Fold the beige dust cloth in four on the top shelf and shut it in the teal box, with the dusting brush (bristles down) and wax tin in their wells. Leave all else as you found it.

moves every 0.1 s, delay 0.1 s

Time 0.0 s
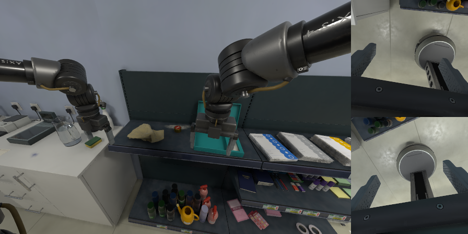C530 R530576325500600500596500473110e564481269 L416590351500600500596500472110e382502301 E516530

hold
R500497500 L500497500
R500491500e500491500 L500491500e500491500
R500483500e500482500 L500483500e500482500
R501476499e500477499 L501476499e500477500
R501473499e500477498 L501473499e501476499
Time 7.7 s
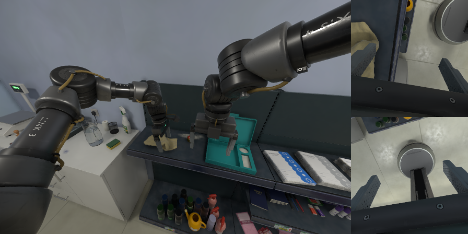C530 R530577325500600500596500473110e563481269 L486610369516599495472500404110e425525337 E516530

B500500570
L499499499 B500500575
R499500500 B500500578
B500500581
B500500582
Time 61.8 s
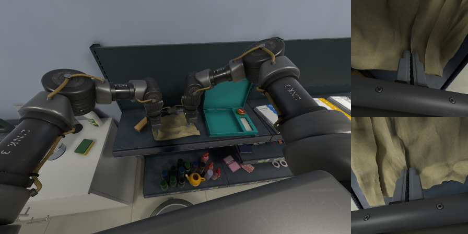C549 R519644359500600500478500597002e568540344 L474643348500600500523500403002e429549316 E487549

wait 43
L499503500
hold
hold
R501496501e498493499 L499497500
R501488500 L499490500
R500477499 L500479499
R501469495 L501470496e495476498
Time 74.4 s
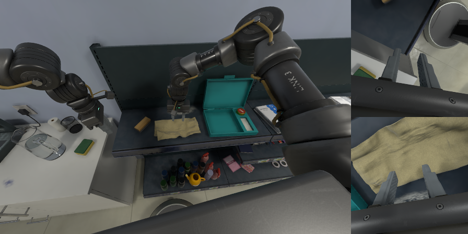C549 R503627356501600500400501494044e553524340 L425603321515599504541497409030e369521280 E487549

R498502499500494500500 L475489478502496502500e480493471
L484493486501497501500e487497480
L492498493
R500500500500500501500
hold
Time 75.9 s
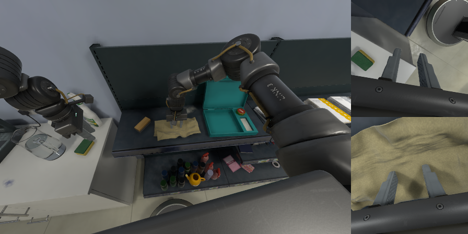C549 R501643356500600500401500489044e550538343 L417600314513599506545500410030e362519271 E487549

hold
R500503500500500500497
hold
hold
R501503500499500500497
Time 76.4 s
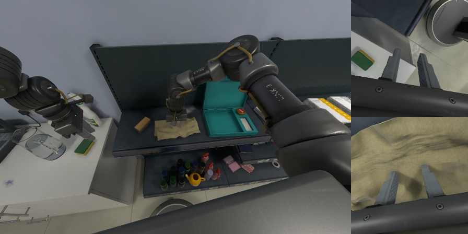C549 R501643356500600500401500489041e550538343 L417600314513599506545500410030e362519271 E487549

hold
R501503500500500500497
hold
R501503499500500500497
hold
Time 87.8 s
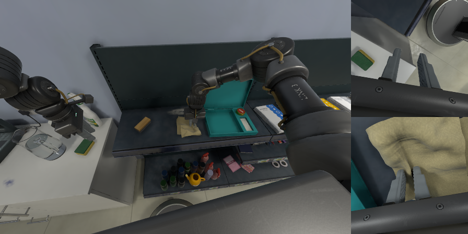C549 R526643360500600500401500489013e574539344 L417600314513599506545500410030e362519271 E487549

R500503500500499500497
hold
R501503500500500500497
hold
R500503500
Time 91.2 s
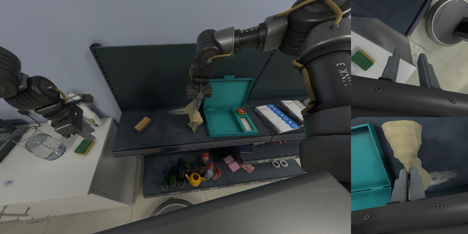C549 R527604361500600500400500494006e581513335 L417600314513599506545500410030e362519271 E487549

R520487508502521503500
R524496510502524503500
R524499511503525503500e524503494
R524500511503526503500e523503493
R524500510503526503500
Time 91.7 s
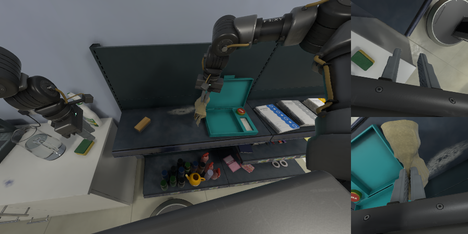C549 R538599365496600506406494533006e594513331 L417600314513599506545500410030e362519270 E487549

R524500510503526503500
R525500510503527503500
R525500510503526503500
R526500511503526503500
R525500511503526503500
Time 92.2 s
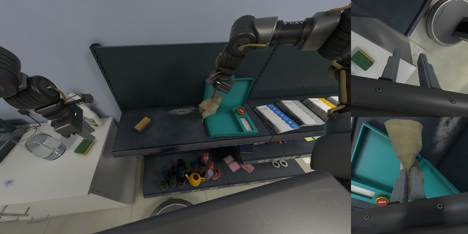C549 R551599371494599513432486572007e605517328 L417600314513599506545500410030e362519271 E487549

R525500510503526503500
R524500510503525503500e514503493
R525500510503526503500e513502493
R524500509503524503500
R521503508502521502500
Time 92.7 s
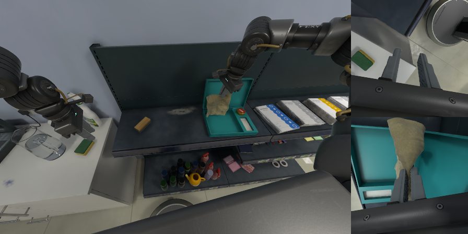C549 R564599377497598521474479594007e613520324 L417600314513599506545500410030e362519271 E487549

R515511505502516502500
R510521501502510501500
R505528496503505500500
R502530492
R501529484502500500500
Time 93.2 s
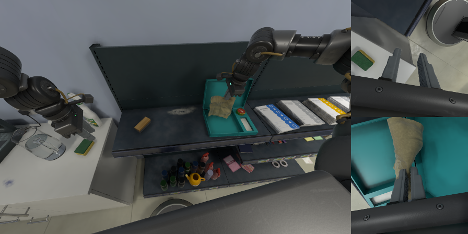C549 R570608377499597525495475597007e617527324 L417600314513599506545500410030e362519271 E487549

R501525478
R501524475e510510495
R501525476498500501500e507510497
R501526477496500500500e504511500
R501527478494500500500e501512502
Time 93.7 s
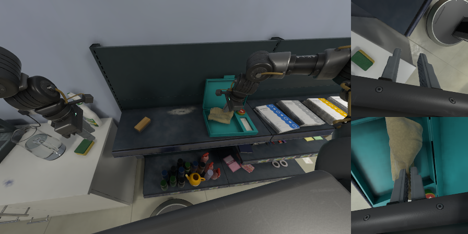C549 R571622366499597525495475597007e621533323 L417600314513599506545500410030e362519271 E487549

R501528478492500500500
R501526480490500500500
R501521483489500499500
R500518485489500499500
R500513489491500500500
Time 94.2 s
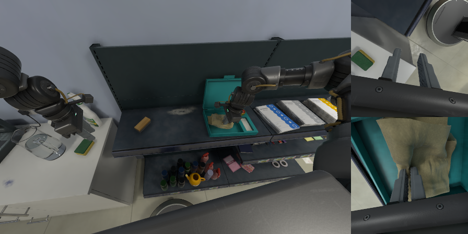C549 R571635356500600509495491599007e619539325 L417600314513599506545500410030e362519271 E487549

R500510492492500500500
R500505495
hold
hold
hold
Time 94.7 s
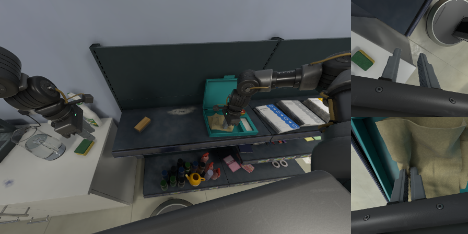C549 R571639353500600500495500600007e618540326 L417600314513599506545500410030e362519271 E487549

R500504500
R500508500
R501509500
R500508500500500500511
R500506500
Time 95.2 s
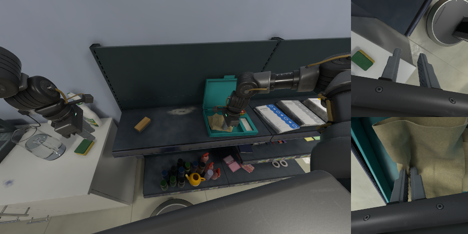C549 R572642353500600500495500600007e618542327 L417600314513599506545500410030e362519271 E487549

hold
hold
R501502501500500500513
hold
hold
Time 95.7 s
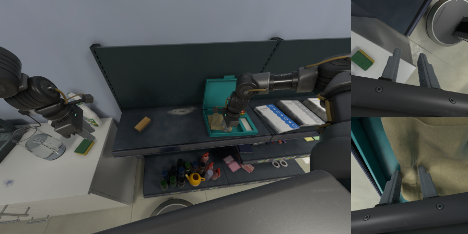C549 R572642353500600500495500600030e618543327 L417600314513599506545500410030e362519271 E487549

hold
R500502500500500500512
hold
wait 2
R501501501
R501494501
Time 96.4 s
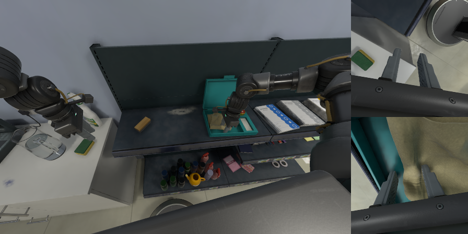C549 R572642353500600500495500600042e618543327 L417600314513599506545500410030e362519271 E487549

R500486500
R498476500499499500500
R494470499499498500514e499481498
R483471499500495501500e492479502
R471475497500491502500
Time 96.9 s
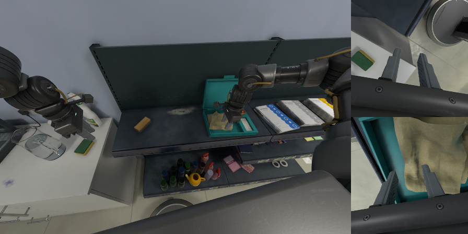C549 R568630353499600500491500600047e617535326 L417600314513599506545500410030e362519271 E487549

R459479497499487502500
R451481497499484503500
R448483497498484503500
R447484497498484503500e462487516
R446487497499484504500e460489515
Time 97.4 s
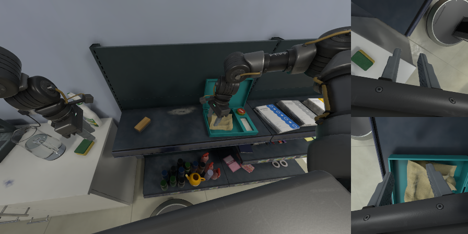C549 R544620351495600497465501594056e601528334 L417600314513599506545500410030e362519271 E487549

R445490496499485504500e459493514
R446494497498486504500e458497513
R445496498497487504500e456500512
R445499499497487504500e455502510
R445502499498488504500e454503508
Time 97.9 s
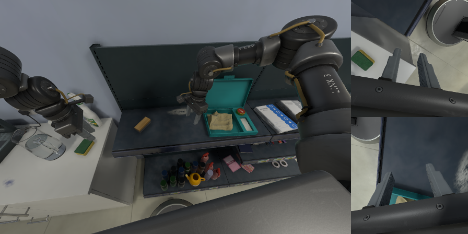C549 R515617350490599491442502582056e578527340 L417600314513599506545500410030e362519271 E487549

R446504499498489504500
R446504498497489503500
R446504499497489504500
R445504499497489504500
R446505502498489504500
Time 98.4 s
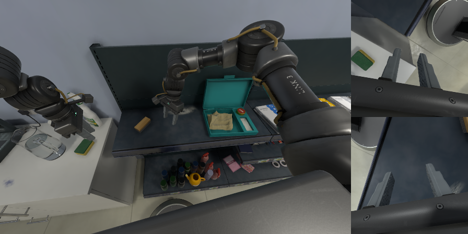C549 R486619349486598483427502568056e552530342 L417600314513599506545500410030e362519271 E488549

R447508505498490503500
R449511511498491503500
R452513517499493502500
R458514521499495501500
R465514522499496501500
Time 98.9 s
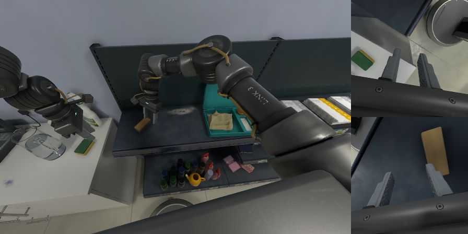C549 R461625355486596477417501556056e520539333 L417600314513599506545500410030e362519271 E487549

R475511518500497501500e454522476
R484507513e471517483
R494503507e487510492
R499501503e495505498
Re500500500
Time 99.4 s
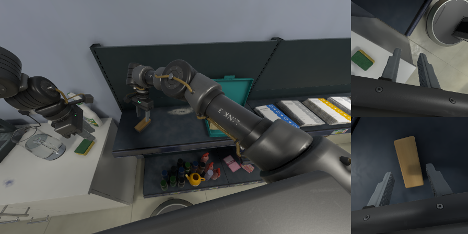C549 R453628360486596476416501554056e506547325 L417600314513599506545500410030e362519271 E487549

hold
R500502500500500500503
R499507499
R498513497
R497517497
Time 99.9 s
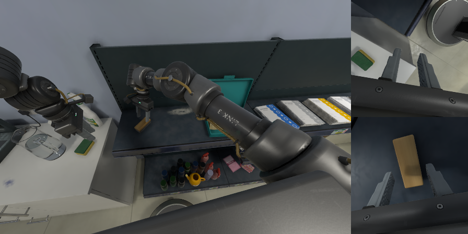C549 R452631360486596476416501554059e505549325 L417600314513599506545500410030e362519271 E488549

R497517497
R497515497
R498513497
R499508498
hold
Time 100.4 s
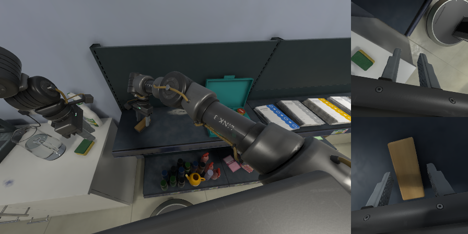C549 R451639359486596476416501554059e504555324 L417600314513599506545500410030e362519271 E487549

hold
hold
hold
R500499500500499500473
hold
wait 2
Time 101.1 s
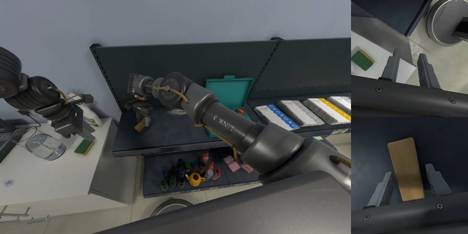C549 R451638359486596476415501553041e503555324 L417600314513599506545500410030e362519271 E487549

hold
hold
R500499499
R500492499500500500490
R501483500
R503471501500501500500
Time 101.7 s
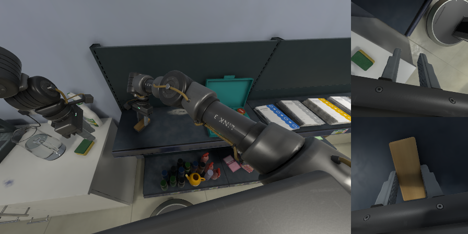C549 R451635358486596476415501553039e504552324 L417600314513599506545500410030e362519271 E487549

R507463500500503500500
R518465500500509500500
R530473499500514500500
R543483499499520500500
R551492500499524500500
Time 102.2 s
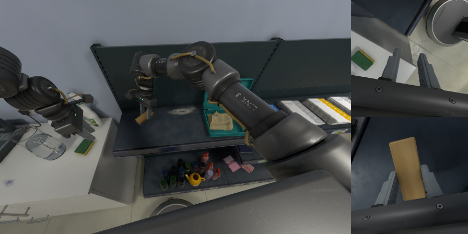C549 R462620359482596480427500569039e526538336 L417600314513599506545500410030e363519271 E488549

R555498500500526501500
R556499499500526501500
R554499498499526500500
R554499498499526499500e564503502
R553499498499525500500e562501497
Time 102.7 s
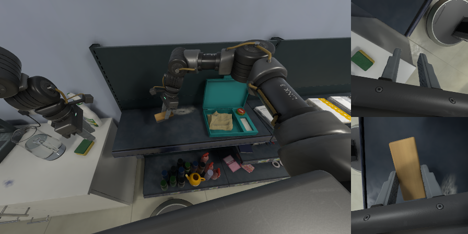C549 R490619359474596491467500594039e565540344 L417600314513599506545500410030e362519271 E487549

R555499499500526500500
R555499500500526500500
R556500499499526500500
R554500499499525500500
R555500499500526499500
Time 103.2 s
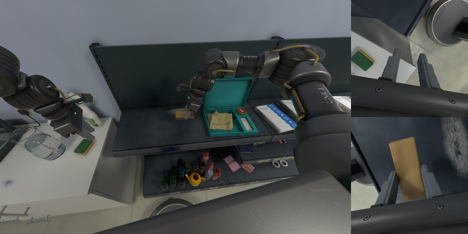C549 R519618359472596504514500599039e596542338 L417599314513599506545500410030e362519270 E487549

R555499499500526499500e549499478
R555499500500526500500
R556499500500526500500
R556500499499526500500
R556499499500526500500
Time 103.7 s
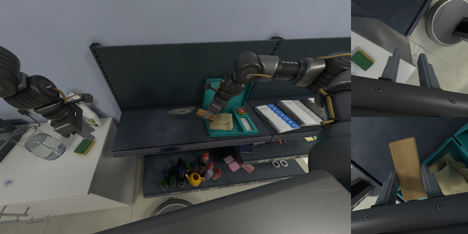C549 R549618359477596516558500581039e620543325 L417599314513599506545500410030e362519271 E487549

R556499499500526500500
R556499499500526499500e533499469
R556499498500526499500
R556499499500526500500
R556500499500526500500
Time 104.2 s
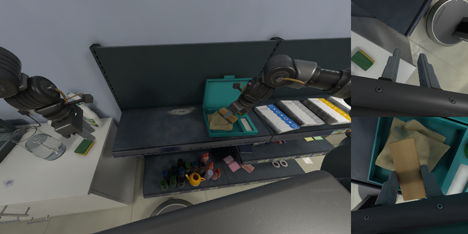C549 R581618358488596525591501542039e637545309 L417600314513599506545500410030e362519271 E488549

R556499499500525500500
R553500499500524499500
R544504498500520499500
R532510498500515500500
R518514499500509500500
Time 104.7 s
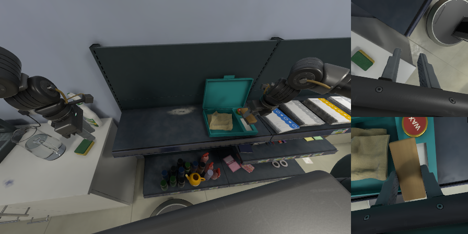C549 R603620358497596528600500509039e646548296 L417600314513599506545500410030e362519271 E487549

R507515500
R501509501
R499503500
hold
hold
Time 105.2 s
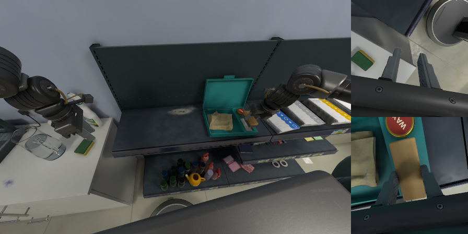C549 R605625358498596528600500506039e646550295 L417600314513599506545500410030e362519271 E487549

R500499500
hold
R500501500
R500503499
R500505499
R500506499
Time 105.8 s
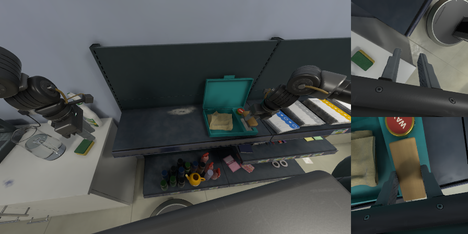C549 R605626357498596528600500506039e646550295 L417600314513599506545500410030e362519271 E487549

R500506499
R500505499
R500505499
R500506499
R500506500
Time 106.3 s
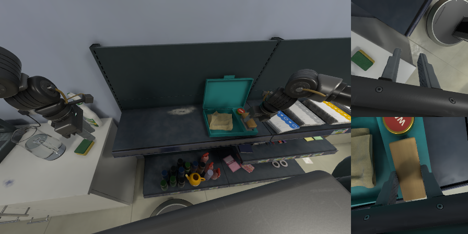C549 R605629357498596528600500506039e646551295 L417600314513599506545500410030e362519271 E487549

R500505500
R500505500
R500506499
R500506499
R500505500
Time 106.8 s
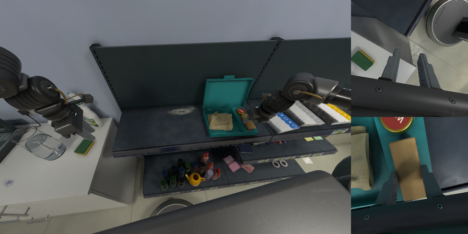C549 R605632357498596528600500506039e646552295 L417600314513599506545500410030e362519271 E487549

R499505500
R499506500
R500506500
R500500500
hold
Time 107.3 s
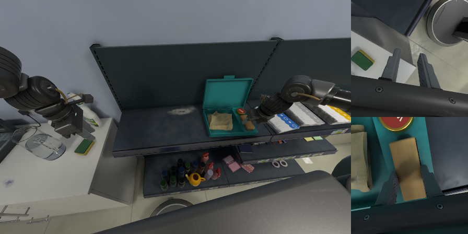C549 R605634357498596528600500506039e646552296 L417600314513599506545500410030e362519271 E488549

hold
hold
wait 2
R500500500500500500515
hold
hold
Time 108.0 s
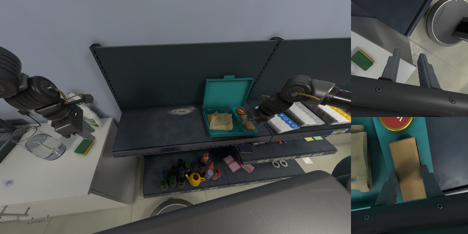C549 R605634357498596528600500506050e646552295 L417600314513599506545500410030e362519271 E487549

hold
hold
R500494499
R500486500500500500522
R498477503
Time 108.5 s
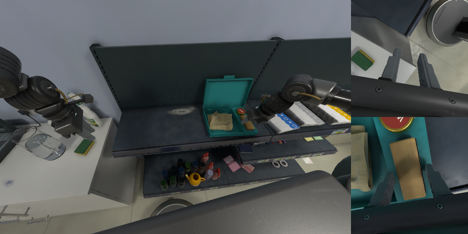C549 R605631357498596528600500506054e646552295 L417600314513599506545500410030e362519271 E487549

R495469507501500500500
R489463516502500500500
R483460526503500500500e487483521
R479460532504500500500e481473526
R478460534504500500500e479466525
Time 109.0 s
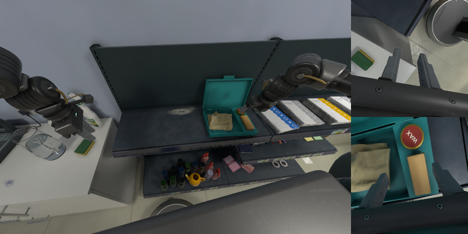C549 R598613367498595532600500506076e641544303 L417600314513599506545500410030e362519271 E487549

R478459535504500500500e477463523
R477458534505500500500e474461522
R478459534505500500500e474465519
R478459534505500500500e472469519
R479461533504500500500e472469516
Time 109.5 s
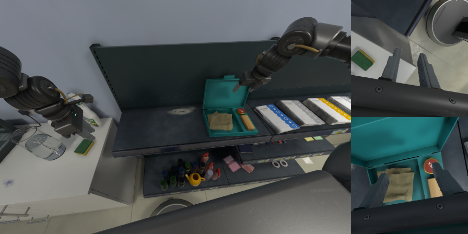C549 R587591385498592539600500506076e628525314 L417600314513599506545500410030e362519271 E487549

R480464531504500500500e472472514
R484470525503500500500
R489479516503500500500
R495489509
R499496503
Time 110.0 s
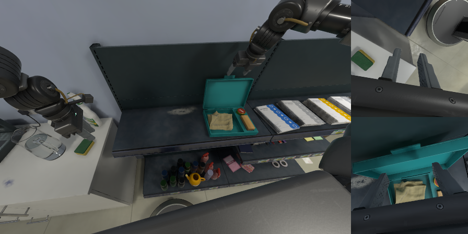C549 R579577396498590544600500506076e618516318 L417600314513599506545500410030e362519271 E488549

hold
hold
R500501501
R499504505
R499509511
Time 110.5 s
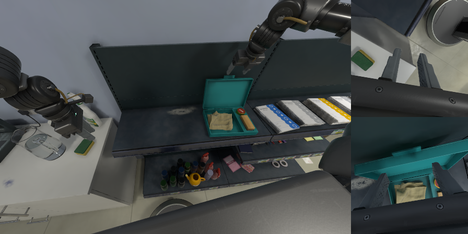C549 R579578397498590544600500506076e618516319 L417600314513599506545500410030e362519271 E487549

R499516519
R498520523
R498520521
R499517516
R500514510
